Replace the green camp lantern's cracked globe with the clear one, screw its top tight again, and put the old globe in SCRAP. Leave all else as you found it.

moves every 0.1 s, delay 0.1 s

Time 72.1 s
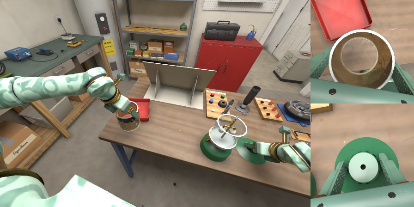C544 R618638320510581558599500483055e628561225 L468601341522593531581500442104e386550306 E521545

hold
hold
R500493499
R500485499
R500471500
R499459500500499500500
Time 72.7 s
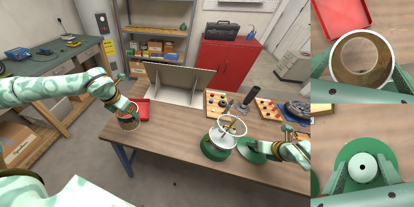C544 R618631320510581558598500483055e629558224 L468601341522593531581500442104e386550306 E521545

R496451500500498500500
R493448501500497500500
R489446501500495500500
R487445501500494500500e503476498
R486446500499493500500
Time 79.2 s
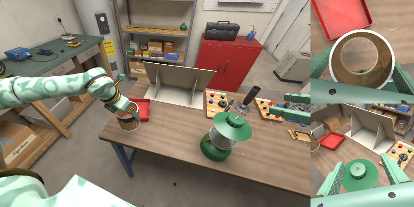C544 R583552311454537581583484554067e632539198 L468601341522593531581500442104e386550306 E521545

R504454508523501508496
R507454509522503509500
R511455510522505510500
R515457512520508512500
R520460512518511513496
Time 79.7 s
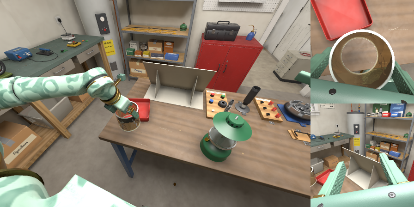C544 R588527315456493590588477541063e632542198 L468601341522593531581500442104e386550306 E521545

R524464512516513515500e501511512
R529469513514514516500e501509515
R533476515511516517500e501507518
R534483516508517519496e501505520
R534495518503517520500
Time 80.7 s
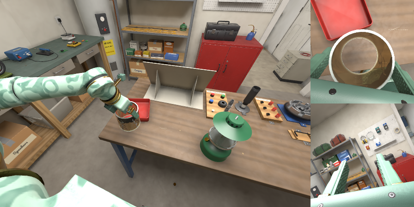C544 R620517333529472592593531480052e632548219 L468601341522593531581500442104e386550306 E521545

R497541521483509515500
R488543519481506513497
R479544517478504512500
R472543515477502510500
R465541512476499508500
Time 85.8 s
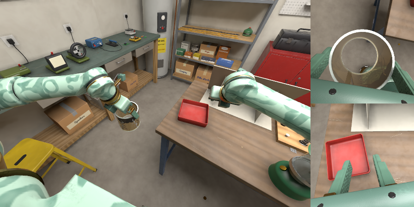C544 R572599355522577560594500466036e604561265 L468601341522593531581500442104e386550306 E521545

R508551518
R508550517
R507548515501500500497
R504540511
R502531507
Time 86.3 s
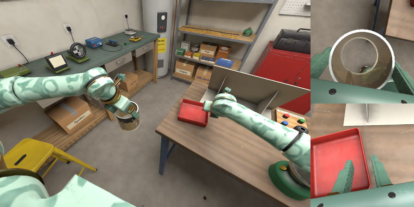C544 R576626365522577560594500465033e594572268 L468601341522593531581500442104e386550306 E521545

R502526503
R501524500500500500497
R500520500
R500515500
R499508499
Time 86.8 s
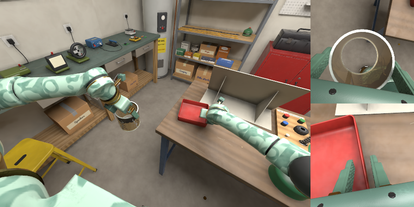C544 R577639367522577560594500465030e588576268 L468601341522593531581500442104e386550306 E521545

R500502499
hold
R501499499500500500470
R500499499
hold
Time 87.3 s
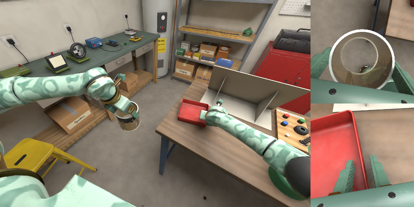C544 R577641366522577560594500465006e588576268 L468602341522593531581500442104e386550306 E521545

hold
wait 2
R500499499
R499499497
R498499495
R497499495
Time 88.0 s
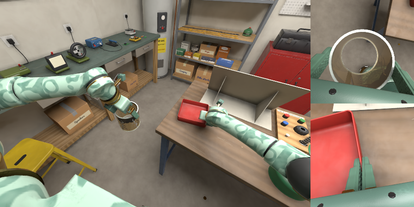C544 R576640365522577560594500465003e589577268 L468602341522593531581500442104e386550306 E521545

R498499496
hold
hold
hold
R497499494501501500500
R494499487500502500500
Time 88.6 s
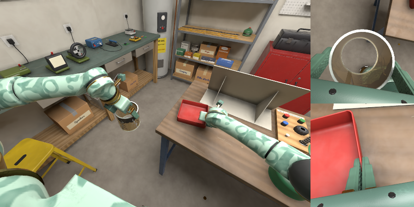C544 R575640364522577560594500465003e590577266 L468602341522593531581500442104e386550306 E521545

R490499480500503500500
R487500474500504500500
R486500471500505500500
R485500470500505500500
R485499470500504499500
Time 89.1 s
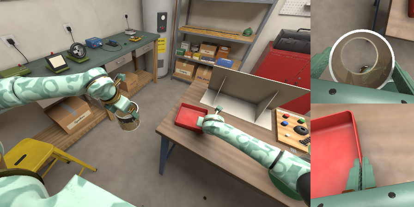C544 R568641350527577558591501458003e595582260 L468602341522593531581500442104e386550306 E521545

R486499470500504499500
R486500470500505500500e503508490
R486500470500505500500
R486500470500504500500
R486500471500504500500
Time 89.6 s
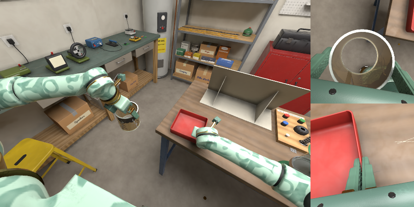C544 R562640335531577556587500451003e596587254 L468602341522593531581500442104e386550306 E521545

R485500470500505499500
R485500471500505499500
R488500477500503500500
R492500484500502500500
R496500492
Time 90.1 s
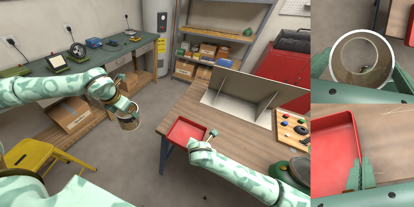C544 R555641321535576554583500445003e594594248 L469601341522593531581500442104e386550306 E521545

R499499497
hold
hold
R500500500500500500523
hold
hold
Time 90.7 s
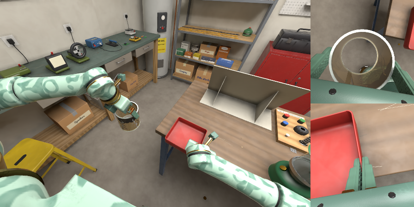C544 R554641320536577553583500444026e593594248 L468601341522593531581500442104e386550306 E521545

R500500499
R500499499
R500495499500499500500
R500490500500497500500
R499482500500495500500
R499477500500494500500
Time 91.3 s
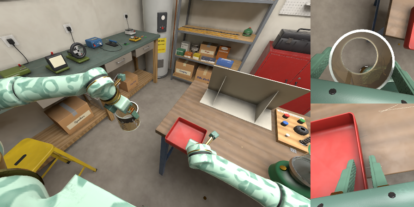C544 R554638320534577554585500447026e595593248 L469601341522593531581500442104e386550306 E521545

R499481500500494500500
R501487500500496500500
R506493499502498499500
R514497496506500499504
R526498490512499499500
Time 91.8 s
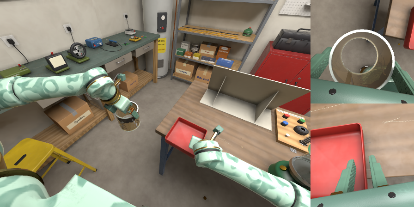C544 R556630319530575559588501453026e601590246 L469602341522593531581500442104e386550306 E521545

R536495484518497498508
R537488477521493498500
R531483471521488497505
R520480467519483494500
R509477465517480492505
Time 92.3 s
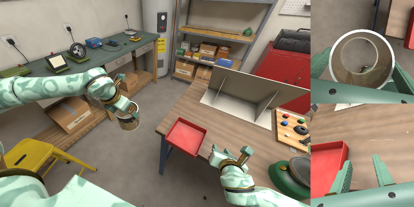C544 R572624308523550584594511467039e621579222 L468601341522593531581500442104e386550306 E521545

R499477464515477490500e522467460
R492481464513475486506
R486487465511473481500
R482495467511472476506
R480507472512471470500
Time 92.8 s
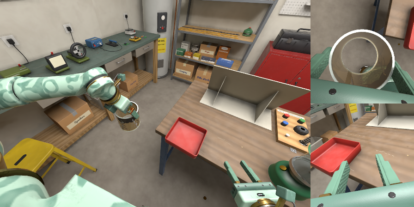C544 R569615289491525596598487513056e629564203 L468601341522593531581500442104e386550306 E521545

R479518479514472464507
R480528490517474461500
R481535502519476460505e494518529
R481537515523479460500
R480535526526484463503
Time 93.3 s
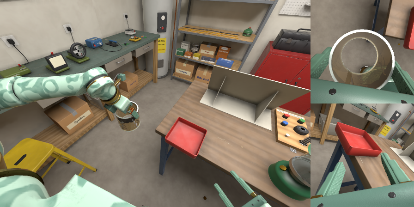C544 R559628283460514590551421535068e626571213 L468601341522593531581500442104e386550306 E521545

R478528532525488468500
R479520532523492474500
R484512525516496482500
R490506516510498490500
R496502507504499496500
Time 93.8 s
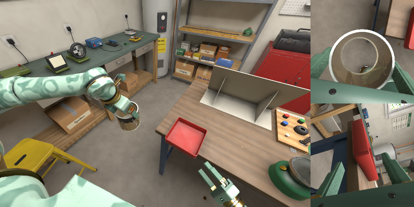C544 R548640299448500586501400500071e616584228 L469602341522593531581500442104e386550306 E521545

hold
hold
hold
R497499504
R493499510500500500494e496501510
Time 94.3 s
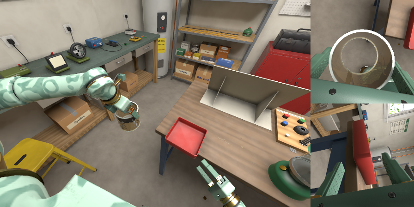C544 R548640300448500586500400500071e615584229 L468602341522593531581500442104e386550306 E521545

R490500516e493502514
R490500519500500499494
R490499517
R492500512
R496500506
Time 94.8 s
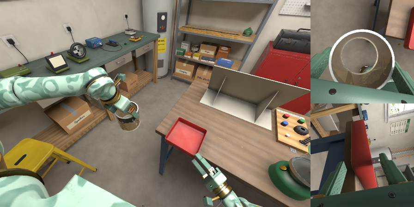C544 R543640309448500585500400500062e611586236 L468602341522593531581500442104e386550306 E521545

hold
hold
R500499499500500500464
hold
hold
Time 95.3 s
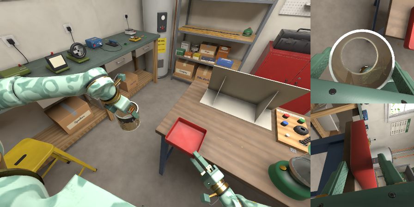C544 R542640310448500585500400500040e611586236 L468602341522593531581500442104e386550306 E521545

R500500500
hold
hold
R500496499
R499491498
R498484497
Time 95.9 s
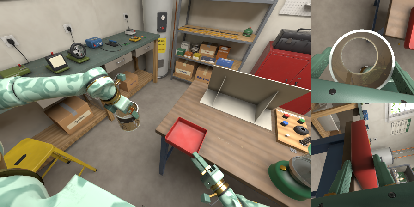C544 R542639309448501586499400501040e612585235 L468602341522593531581500442104e386550306 E521545

R497480496
R498482496
R498487498
R499494499
hold
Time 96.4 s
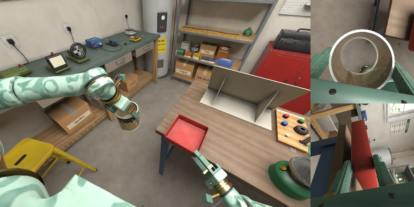C544 R541632308448501585499400500040e615582234 L468602341522593531581500442104e386550306 E521545

hold
R504498495 L499505499500505500500
R507498489501499501500 L498513499501511500500
R511498484501498501500 L497524498501519500500
R513497480501497500500 L495534496502527500500
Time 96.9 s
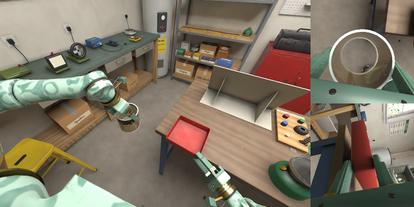C544 R544631304447500585500400500040e617580231 L468608341526593527570501429104e384551304 E521545

R515497478501497500500e512487489 L494542492503532498500
R515497477500497500500 L494546488503534495500
R515497477500497500500 L495547484504532492500
R515498477501497500500 L497545481505528488500
R515497478501497501500 L498543481507521485500
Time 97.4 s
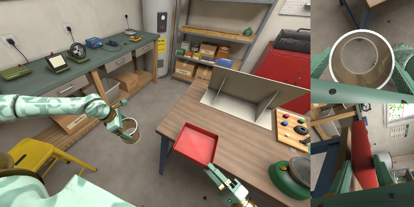C544 R552630291442501581500400500040e623574223 L466632334549586511519502402104e380554298 E521545

R515497478501497501500e507493479 L498541484508513483500
R514497478501497500500e507492479 L497537491508503484500
R513498478501497500500e506492480 L495533498507495487500
R512498477501497500500e505493480 L492534503504487492500
R511498476501497500500e504493481 L488536507502481496500
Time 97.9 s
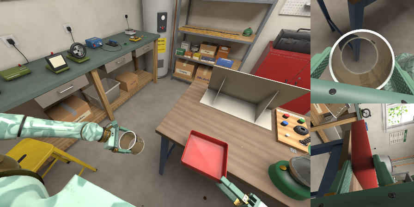C544 R560629279437500578500400500040e627569212 L465653330570569520519510402104e381564293 E521545

R506498474 L485538507499478498500e507524493
R502499473500498500500 L482541505496476501500e511520501
R499500473500497500500e501496483 L481543500493475504500
R498499473501497501500 L480545496491475506500
R498499472501497501500 L482545489487476508500
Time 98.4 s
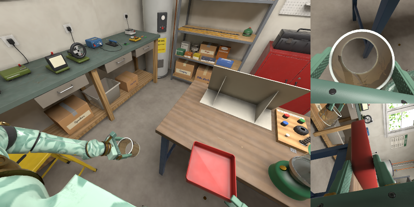C544 R561629263433500574500400500040e628566203 L455678331550576542563502422104e387576294 E521545

R497499473 L485546482484475509500
R497499478501498500500 L490543475482476509500
R498499483 L495541469480478508500
R500499491500499500500 L499534468480481508500
L503525470482484507500
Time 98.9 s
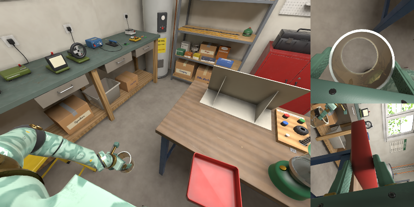C544 R560629254431501573500400500040e628565199 L451700317521594526588493454104e400586299 E521545

L505516476486488504500
L505509483491493503500
L503504491495496501500
hold
L500499500500500500500
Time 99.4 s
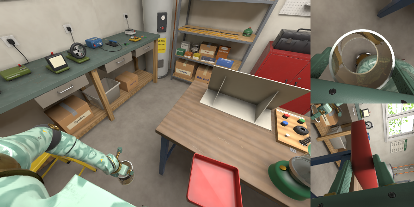C544 R560629254431501573500400500040e628565199 L453704311516597516593491464104e406588302 E521545

hold
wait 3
L500500500
hold
L500500500
hold
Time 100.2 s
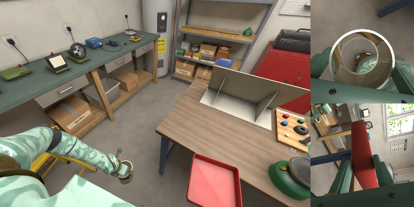C544 R560629254431501573500400500040e628565199 L453704311516597516593491463104e407588302 E521545

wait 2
B500495497
B500486491
R501500499501500501500 B499477484
B499468478
B499460474
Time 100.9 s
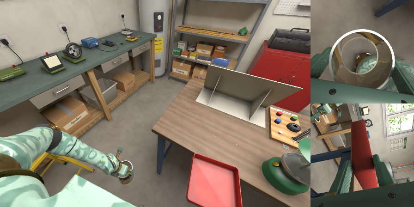C544 R560629254431500573500400500040e630565197 L453704311516597516593491463104e410588301 E521545

B498456471
B498453468
B498453469
B498455471
B499461474
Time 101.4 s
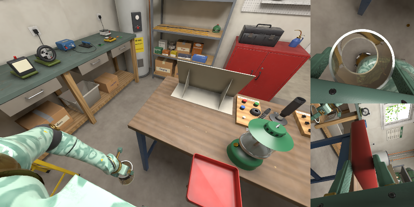C544 R560629254431500573500400500040e630565197 L453704311516597516593491463104e409588302 E521545

R499499500 B499468478
B499476484
B500487491
hold
hold
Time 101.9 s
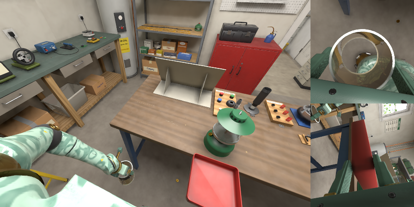C544 R560629255431500573500400500040e627565200 L452704311515597517593492463104e406589302 E521545

hold
hold
hold
hold
hold
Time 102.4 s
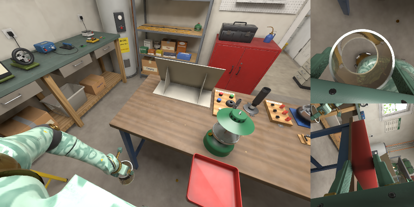C544 R560629254431500573500400500040e628565199 L453704311516597517593491463104e407588302 E521545

R499505498497500502500
R498512495492500504500
R497521491486501506500e496509496
R496530488479503509500e495511498
R497541485472506512500
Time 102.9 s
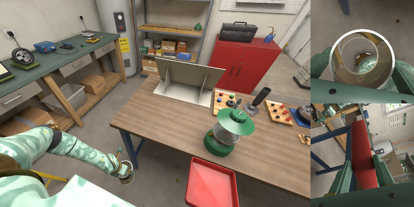C544 R559636252432507573507402517040e627568199 L453704311516597516593491463104e407588301 E521545

R499547485468508513500
R503550486467512513500
R507551489466515512500
R511549493468519511500
R515548496469523510500
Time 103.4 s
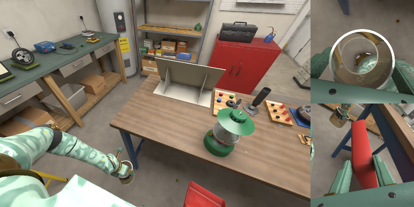C544 R561663246442538573538434565040e622578201 L453704311516597517593491463104e407589302 E521545

R518546498472526509500
R521542500474528509500e492514503
R523539502476530508500
R525536503478532507500
R525532502480534507500
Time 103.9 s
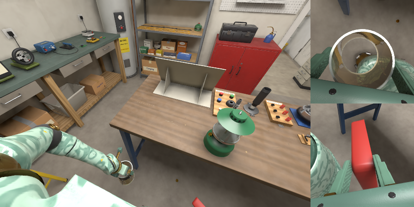C544 R572687246471567568580478556040e617585202 L453704311516597516593491463104e406588302 E521545

R524530502481536508500
R522526501482537509500
R519522500483538509500e493508509
R516518500485539509500e494507512
R512515500486539510500e495507511
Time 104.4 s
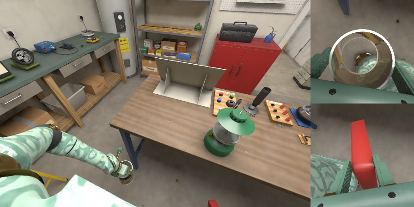C544 R583703246500587550600505492040e613591205 L453704311516597517593491463104e407589302 E521545

R506512501487539512500
R501509502488540513500
R496505505489540514500
R492502508490539515500
R487499513492539517500
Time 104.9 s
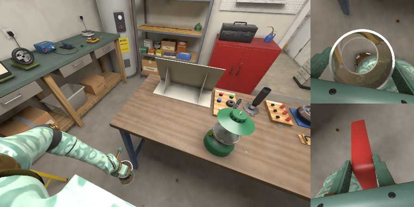C544 R584708247504597524563517424040e611593211 L453704311516597517593491463104e407588302 E521545

R484495518493538518500
R482490524494537519500
R481487529495537520500
R483485531497534520500
R487484530499529518500
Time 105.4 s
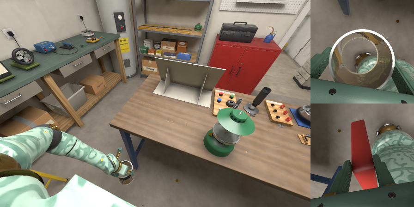C544 R575704259481597517492516402040e612592218 L453704311516597517593491463104e407588302 E521545

R492486523500520512500
R496491514500511507500
R498495507500505504500
hold
hold
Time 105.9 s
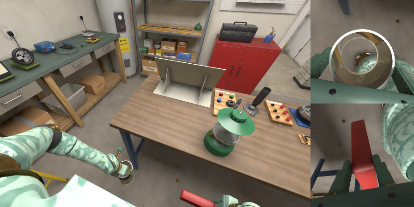C544 R572699268470593523463511408040e613590220 L453704311516597516593491463104e407588302 E521545

hold
hold
hold
R501500499
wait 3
R499500500 L500500500
R499503500e501503503 L500503499e499504500
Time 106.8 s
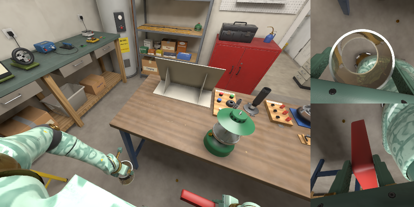C544 R572700268470593523464511407040e613590220 L453704311516597517593491463104e407589302 E521545

R500507499e502507502 L500507499e499508500
R500511499e502512500 L499511499e498512501
R500515499499500501500e502517499 L499515500e498516501
R499519499e501521499 L500519499e498520501
R500522500e500523500 L500522499e500522501
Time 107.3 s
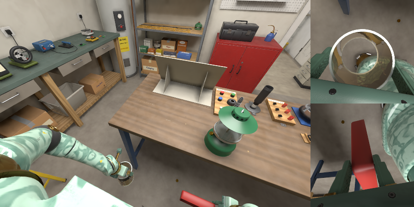C544 R571700266470593521464510407040e612591219 L452705309516597516593491463104e406589300 E521545

R500526500e499524502 L500526499e502525500
R500523499e501523501 L500523500e500523501
R500521499e502522499 L500520500e498521502
R500519499e502521499 L499519500e498520502
R499518500e503520499 L500519499499500500500e498520502
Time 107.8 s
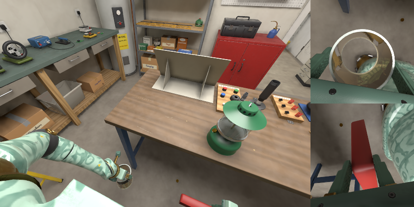C544 R570702263470593522464510407040e611593216 L451706305516597516593491463104e405591297 E521545

R499518500e503520500 L500518499e498520502
R499521499e502522500 L500520499e499521502
R500520500e502521500 L500520500e498521502
R500518500e503520499 L500518500e498520502
R500519499e503520500 L500519499e498520502
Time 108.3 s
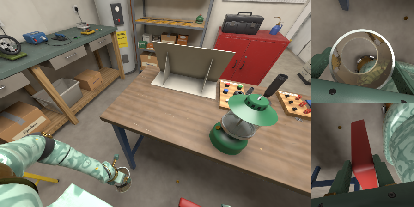C544 R568701259470593522464510407040e611593212 L449706301516598516593491463104e402592294 E521545

R500519499e503521500 L499519499e498521502
R500518500e503521499 L499519499e498521502
R500518500e503521499 L499518500e498520502
R499520499e502521500 L500519500e499521502
R499520499e502521501 L500520499e499521502
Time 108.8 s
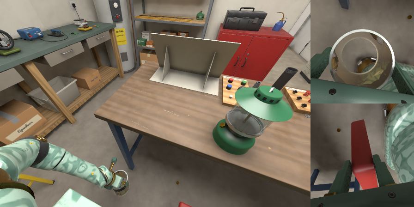C544 R566701254470593522464510407040e610594207 L447706297516598516593491464104e400592291 E521545

R500519500e503521500 L500519499e499521502
R500519500e503521500 L500519499e498521502
R500520500e502521500 L500520500e499522502
R500519499e503521500 L500519500e499521503
R500518500e503520500 L500518500e498520503
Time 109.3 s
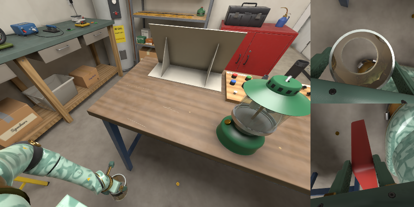C544 R564701249470593522464510407040e610594202 L445706291516598516593491464104e397592287 E521545

R500518500e503521500 L500518500e498520502
R499519500e502521500 L499519500e499521502
R500519500e502520500 L500519500e499520502
R500518500e502520500 L500518500e499520502
R500518500e503520500 L500518499e498520502
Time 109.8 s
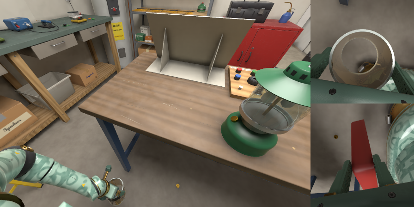C544 R562700243470593522463510407040e608594197 L443705286516597516593491464104e394592283 E521545

R500519500e503521500 L500519499e498521502
R500519500e503521500 L500518500e498521502
R500516500e504519499 L500516501e497519502
R500512500e505516498 L500512501e496516502
R500508501e503511498 L500508500501500500500e497512501
